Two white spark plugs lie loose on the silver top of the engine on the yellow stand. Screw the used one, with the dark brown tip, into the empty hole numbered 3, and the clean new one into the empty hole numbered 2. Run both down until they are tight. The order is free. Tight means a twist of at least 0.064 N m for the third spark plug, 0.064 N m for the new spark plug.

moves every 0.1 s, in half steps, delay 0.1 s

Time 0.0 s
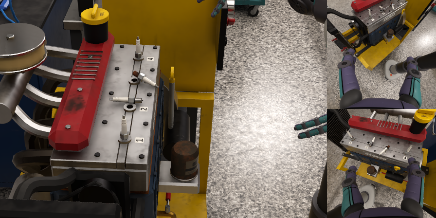C536 R525646560428565474465500594083t500450596i508549597m492549597e535580537 L564635426450565558575499566083t500550596i508451597m492451597e635583407

hold
R493504496500502498500t500504500i500496500m500496500
R480514486501504496500t500507500i500493500m500493500
R465524475502508491500t500510500i500490500m500490500
R453532466501512487500t500510500i500490500m500490500
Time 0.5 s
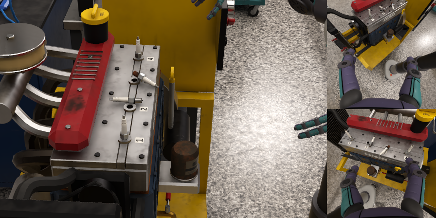C536 R520649557430567477469500595073t500457596i508542597m492542597e534580533 L564635426450565558575499566083t500550596i508451597m492451597e635583407

R443538458501514485500t500509500i500489500m500489500
R438542453502516483500t500507500i500489500m500489500
R433546452502516481500t500506500i500489500m500489500
R433546452502516481500t500505500i500489500m500489500
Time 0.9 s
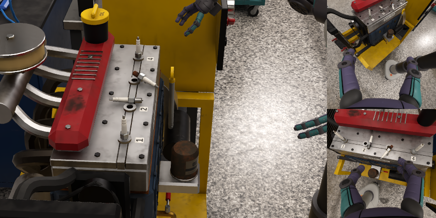C536 R507658548437576485480503598051t500467597i508529597m492529597e531582520 L564635426450565558575499566083t500550596i508451597m492451597e635583407

R433546452502516481500t500506500i500489500m500489500
R433546450502516483500t500507500i500489500m500489500
R431546451502516483500t500508499i500495499m500495499e487530464
R431548453502516481500t500508499i500494499m500494499e486524491
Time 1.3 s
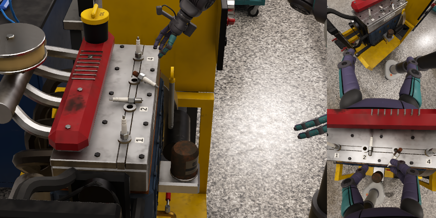C536 R492669537447584493492503600032t500474596i508518597m492518597e529588511 L564635426450565558575499566083t500550596i508451597m492451597e635583407

R436546456502516481500t500509500e485514532
R443540458503516485500t500505500e483512566
R451532466504512489500t500505500i500499500m500499500
R463524476502508491500t500503499i500498500m500498500
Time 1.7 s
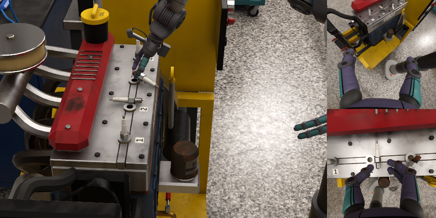C536 R479678528457590500504502600021t500482596i508514596m492514596e525591522 L564635426450565558575499566083t500550596i508451597m492451597e635583407

R476512485501506494500t500511497i500492498m500492498
Rt500502500i500500501m500500501
R500500500t500506499i500496499m500496499
Rt500497502i500504501m500504501
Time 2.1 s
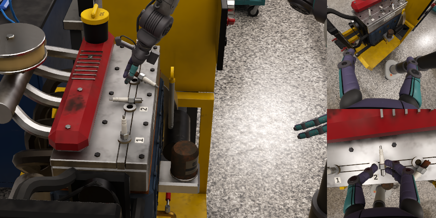C536 R476680526459591501507502600012t500488595i508511596m492511596e524594529 L564635426450565558575499566083t500550596i508451597m492451597e635583407

Rt500497501
hold
hold
hold
R500502500500500498500
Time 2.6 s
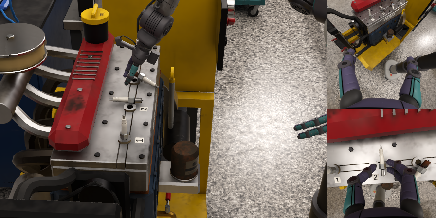C536 R476680526459591501506502600018t500485596i508514597m492514597e524594529 L564635426450565558575498566083t500550596i508451597m492451597e635583407

R496514501497498488500
R492524502493496477500
R489528505489496470500
R489530505490496467500
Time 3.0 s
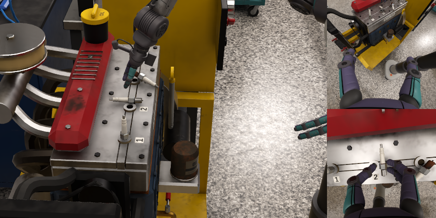C536 R475684526470595497505505600018t500485596i508514597m492514597e524605544 L564635426450565558575499566083t500550596i508451597m492451597e635583407

R490534502491496469500
R490538500489496472500
R494536499492496481500
R497532497496498493500
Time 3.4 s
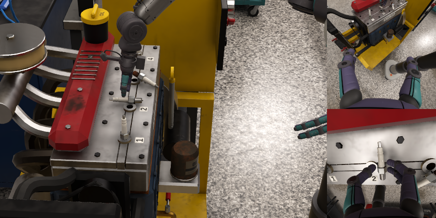C536 R473693527493599489504512599018t500485596i508514597m492514597e521619541 L564635426450565558575498566083t500550596i508451597m492451597e635583407

R499520496
R500506498500500500500
R500500500
hold
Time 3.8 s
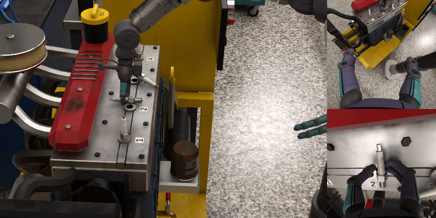C536 R473695527494599488504512599018t500485596i508514597m492514597e521621539 L564635426450565558575499566083t500550596i508451597m492451597e635583407

Rt500502500i500498500m500498500
Rt500505500i500495500m500495500
hold
Rt500505500i500495500m500495500
Rt500501500i500495500m500495500
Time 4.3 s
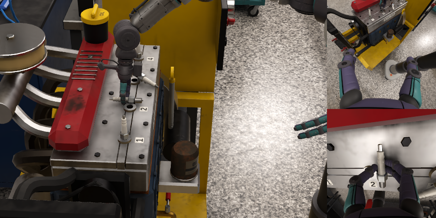C536 R473695527494599488504512599011t500488596i508511597m492511597e521621539 L564635426450565558575498566083t500550596i508451597m492451597e635583407

Rt500503499i500497499m500497499
Rt500510496i500493497m500493497
Rt500517492i500489495m500489495
Rt500518490i500488494m500488494
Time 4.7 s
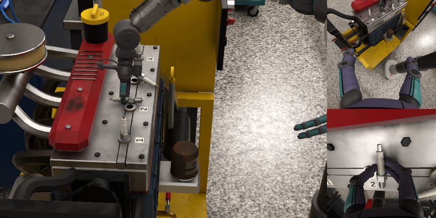C536 R473695527494599488504512599008t500489596i508509597m492509597e521621539 L564635426450565558575498566083t500550596i508451597m492451597e635583407

Rt500517491i500487494m500487494
hold
hold
R500480500501500504500
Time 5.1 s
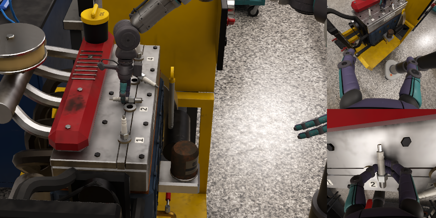C536 R473695527494599488504512599008t500490596i508509597m492509597e521621539 L564635426450565558575498566083t500550596i508451597m492451597e635583407

R500464500501500512500
R504466499503500522500
R505474497503500532500
R507482494502500536500e512456518
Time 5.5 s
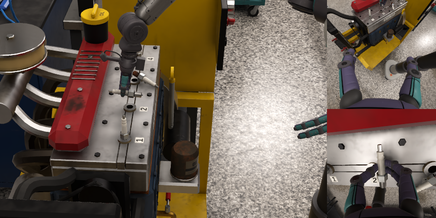C536 R473689526478597490502510599007t500490596i508509597m492509597e523612545 L564635426450565558575499566083t500550596i508451597m492451597e635583407

R508490492502500536500e502452483
R506494492501500531500e488446425
R510498498501502522500e485454366
R508496500501502520500e492486327
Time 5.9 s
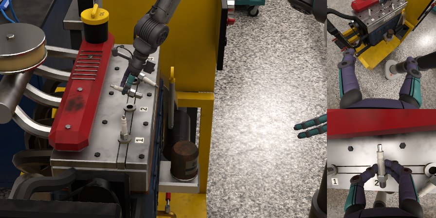C536 R474687525457590492500509600007t500490596i508509597m492509597e522601530 L564635426450565558575499566083t500550596i508451597m492451597e635583407

R505490495498500527500e504516345
R502488491500500535500
R503488493503500538500
R505490495503500538500
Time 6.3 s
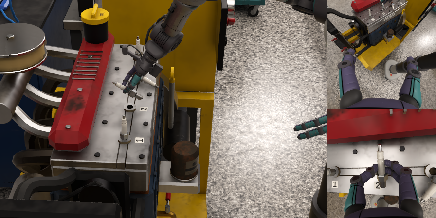C536 R475685524437577493498508600007t500490596i508509597m492509597e523606504 L564635426450565558575498566083t500550596i508451597m492451597e635583407

R505492495503500538500
R505492495503502538500
R505492495502502536500
R505494497502500536500
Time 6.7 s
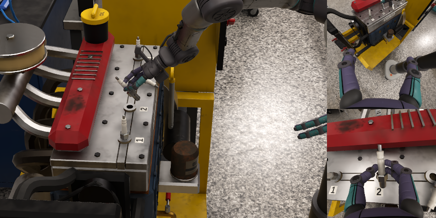C536 R476683523418557495497505600007t500490596i508509597m492509597e526614495 L564635426450565558575498566083t500550596i508451597m492451597e635583407

R505494497502500536500e509542477
R505494495502502536500
R504494493500500537500
R505492495500500537500
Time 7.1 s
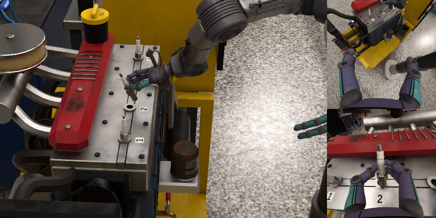C536 R477681521405532496496502600007t500490596i508509597m492509597e527623492 L564635426450565558575498566083t500550596i508451597m492451597e635583408

R505494497502502536500
R505494495502502536500
R505494495502500534500
R505494495502500534500
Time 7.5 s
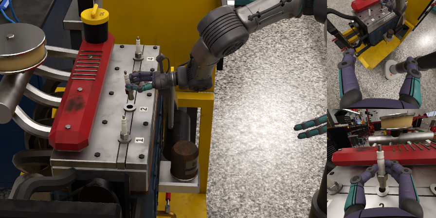C536 R478680520400505497496499600007t500490596i508509597m492509597e529631492 L564635426450565558575498566083t500550596i508451597m492451597e635583408

R504496499501500522500
hold
R500498500
hold
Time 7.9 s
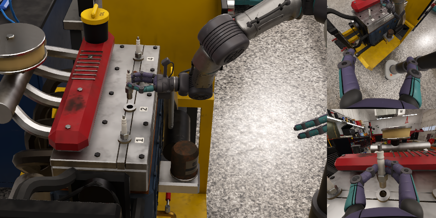C536 R478679520400495497497498600007t500490596i508509597m492509597e529634493 L564635426450565558575499566083t500550596i508451597m492451597e635583408

hold
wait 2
R500508500
R502516500
R502518500
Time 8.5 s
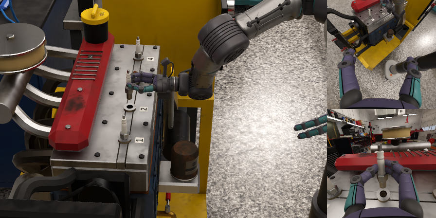C536 R478680520400495496497498600007t500490596i508509597m492509597e529635493 L564635426450565558575498566083t500550596i508451597m492451597e635583407

R500516500
R500516500
R500514500e506518501
R500516500
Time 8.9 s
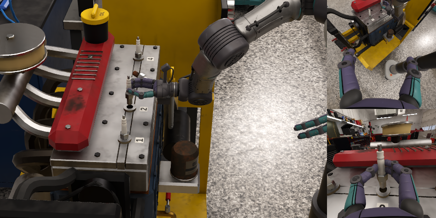C536 R478684520400495497497498600007t500490596i508509597m492509597e530639494 L564635426450565558575498566083t500550596i508451597m492451597e635583407

R502516500
hold
R500502500
hold
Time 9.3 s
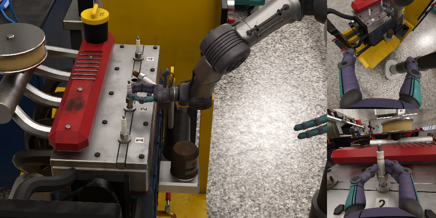C536 R478686520400495497497498600007t500490596i508509597m492509597e530641494 L564635426450565558575498566083t500550596i508451597m492451597e635583407

hold
R500506500
R500512500
R500514502
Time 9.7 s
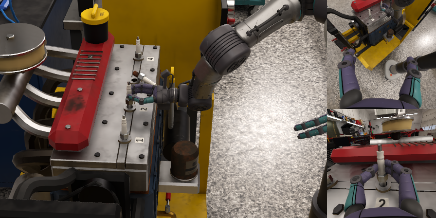C536 R478688520400495497497498600007t500490596i508509597m492509597e531642495 L564635426450565558575498566083t500550596i508451597m492451597e635583407

R500512500
hold
R500502500t500512495i500490496m500489496
R500502500500500500500t500504499i500496499m500496499
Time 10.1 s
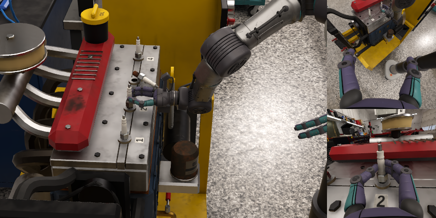C536 R478689520400495497497498600008t500490596i508509597m492509597e531643496 L564635426450565558575499566083t500550596i508451597m492451597e635583407

R500500500t500499500i500501500m500501500
R500498500500500498500
R500498498501500494500i500501500m500501500
R500500498502500481500t500500499i500501500m500501500
R500500500501500469500t500497500i500503500m500503500
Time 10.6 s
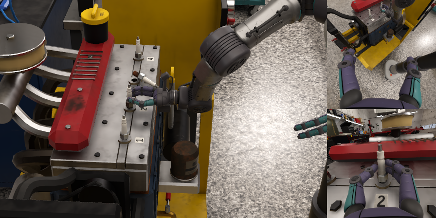C536 R478689520400502497497498600012t500488596i508511597m492512597e530641494 L564635426450565558575499566083t500550596i508451597m492451597e635583407

R498500500501500463500t500493500i500507499m500507499
R498500500501500463500t500493500m500508499
R500500502501500463500i500505500m500507499
R500500500501500463500t500498500m500503500
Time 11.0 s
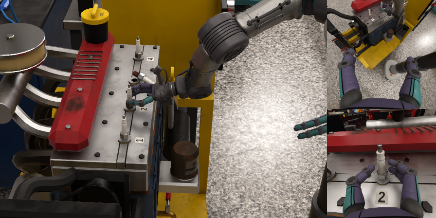C536 R478690520405530497496498600025t500482596i508517596m492519596e528631492 L564635426450565558575498566083t500550596i508451597m492451597e635583407

R500500500502500465500m500499500
R498500500502500465500e496460499
R498500500501500463500
R498500500501500463500
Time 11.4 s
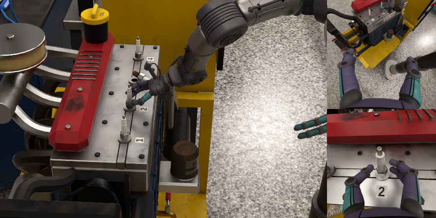C536 R478691520417555497496498600026t500481596i508518597m492518596e527621493 L564635426450565558575498566083t500550596i508451597m492451597e635583407

R498500500502500465500
R498502500502500465500
R498502500501500463500
R498502500500500463500
